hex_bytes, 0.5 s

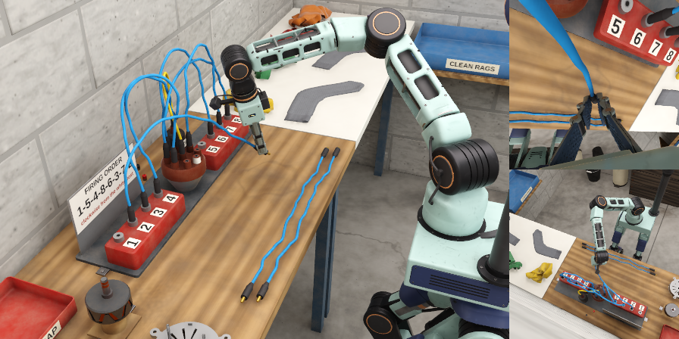R -1 812 1309, 19 95 23, -21 -19 96, 14. Base. Camera 924, -1 56 83, 100 2 0

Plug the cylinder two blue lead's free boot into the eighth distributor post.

9B37C562686DB9DAD2FF5800800800
